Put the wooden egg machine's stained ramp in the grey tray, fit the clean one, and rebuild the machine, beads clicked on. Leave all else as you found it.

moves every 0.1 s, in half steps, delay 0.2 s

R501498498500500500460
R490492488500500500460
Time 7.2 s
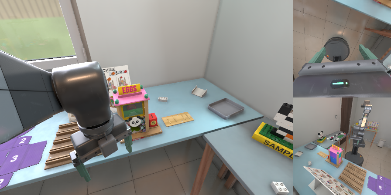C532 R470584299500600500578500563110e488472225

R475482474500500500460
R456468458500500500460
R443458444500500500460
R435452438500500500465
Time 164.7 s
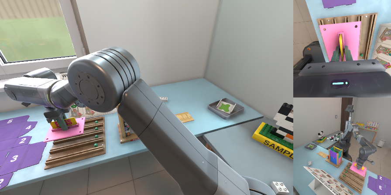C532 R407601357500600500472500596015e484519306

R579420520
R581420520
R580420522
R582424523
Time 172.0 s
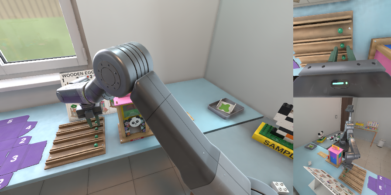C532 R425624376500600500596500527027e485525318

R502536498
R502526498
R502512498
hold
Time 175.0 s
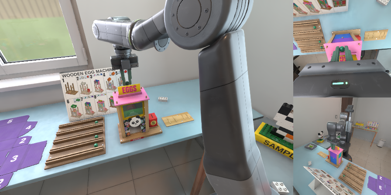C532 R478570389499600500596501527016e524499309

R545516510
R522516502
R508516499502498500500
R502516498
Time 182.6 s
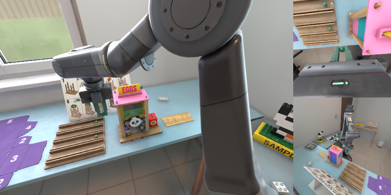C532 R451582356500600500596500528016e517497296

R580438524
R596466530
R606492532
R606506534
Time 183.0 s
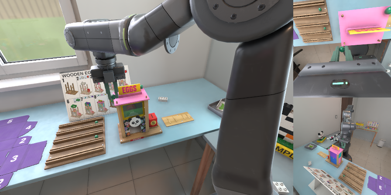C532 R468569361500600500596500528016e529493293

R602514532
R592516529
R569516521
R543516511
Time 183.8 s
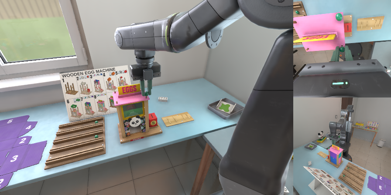C532 R495575370500600500596500528016e538491292

R502512498
hold
hold
R502500498500500500511
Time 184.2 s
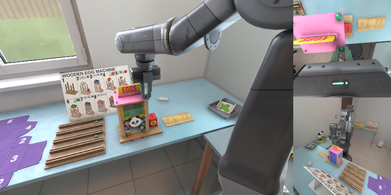C532 R495577370500600500596500528016e538491292

hold
hold
hold
hold
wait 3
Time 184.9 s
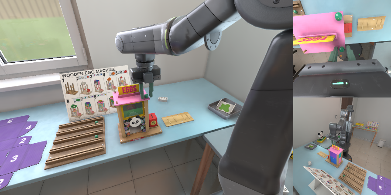C532 R495577370500600500596500528027e538491292

R500474498
R494448498
R468440495
R440450493
R415466489
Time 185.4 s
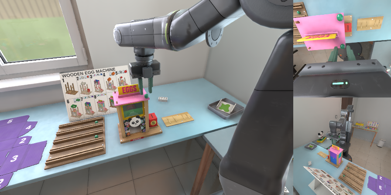C532 R490567369500600500596500528027e538491291

R399480488
R397488488
R405490488
R425492490
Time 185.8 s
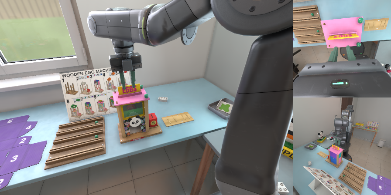C532 R472563367500600500596500528027e529493295

R446498492
R462516495
R466540495
R464568495
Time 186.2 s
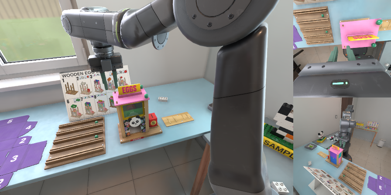C532 R458564366500600500596500528027e521496298

R458588493
R454596492
R454598494
R456598495
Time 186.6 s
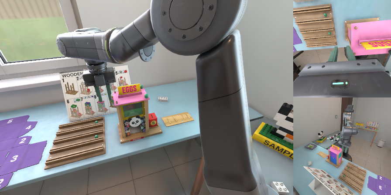C532 R449581365500600500596500528027e513500301

R454598494
R456598493
R456598493
R458592495
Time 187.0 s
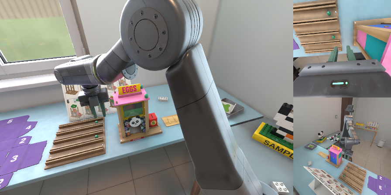C532 R439603363500600500596500528027e501507306

R462582495
R472562496
R482540497
R494518498
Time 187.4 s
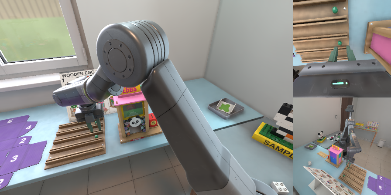C532 R430622362500600500596500528027e490516310

R500504498
hold
hold
R502516500
R502532498
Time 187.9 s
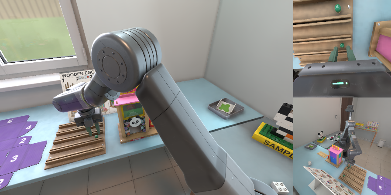C532 R429624362500600500596500528027e489517310

R502536498
R502526498
R502514500
hold
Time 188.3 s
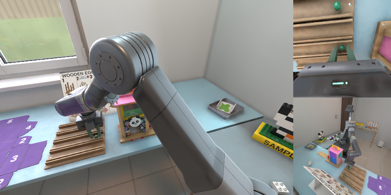C532 R429630362500600500596500528027e487520311

hold
R502498498500500500472
hold
hold
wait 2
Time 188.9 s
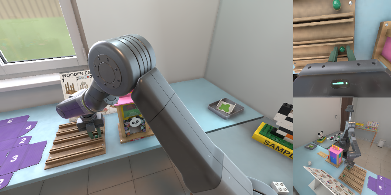C532 R429632362500600500596500528027e486520312

hold
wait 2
R504474498
R510448499
R524422498
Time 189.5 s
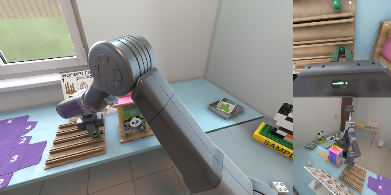C532 R429631362500600500596500528016e487519311

R536408497
R542402497
R546404498
R546404498
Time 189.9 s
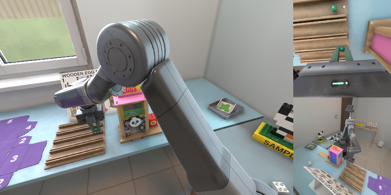C532 R435614362500600500596500528016e497510307

R546402496
R546402496
R548404498
R550406498
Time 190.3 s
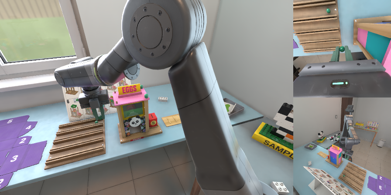C532 R444594362500600500596500528016e510501302

R552412496
R558434497
R560460497
R550490496
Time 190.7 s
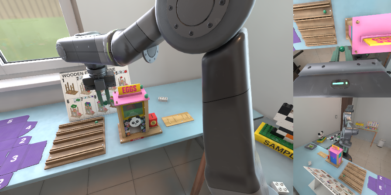C532 R457573361500600500596500528016e521496296

R534512497
R516520499
R506518500
R502518498
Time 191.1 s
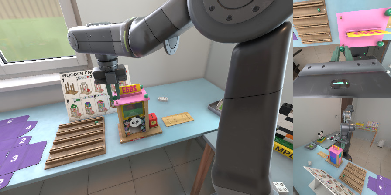C532 R464573361500600500596500528016e526494294

R502514498
R502508498
hold
R502500498
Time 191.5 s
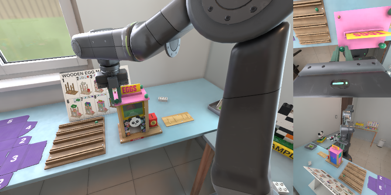C532 R464577361500600500596500528016e525494295

hold
R502500498500500500511
hold
hold
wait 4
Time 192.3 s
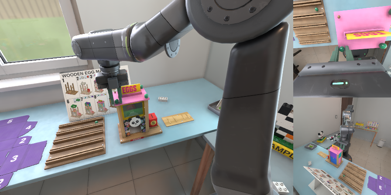C532 R464577361500600500596500528027e525494295

hold
R500474500
R496452504
R483450511
R468470522
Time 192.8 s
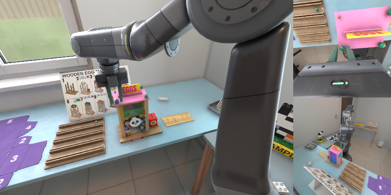C532 R464572361500600500596500528027e525494295

R449506534
R437542541
R434568543
R441580539
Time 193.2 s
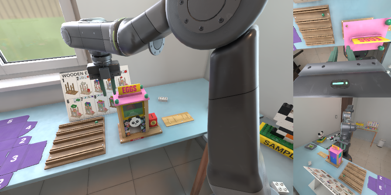C532 R453573368500600500596500528027e516499301

R447586536
R449588532
R449588532
R447586534
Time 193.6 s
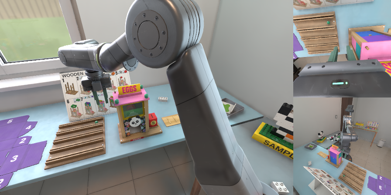C532 R439594377501600500596500528027e502508311

R447586534
R449586532
R453580530
R458572529
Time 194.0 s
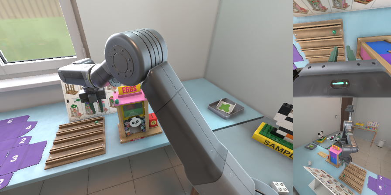C532 R429610383501600500596500528027e489522320

R468556522
R481538513
R492516505
R498504502
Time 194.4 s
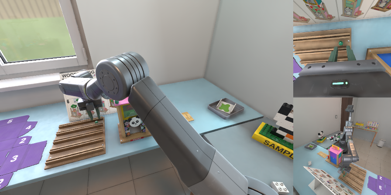C532 R421624389500600500596500528027e482533325

hold
hold
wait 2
R502514498
R502532498
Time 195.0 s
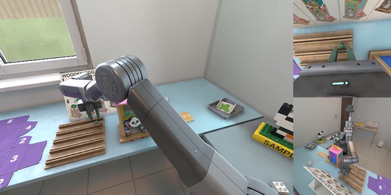C532 R421624389500600500596500528027e481534325

R502536498
R502526500
R502514498
hold
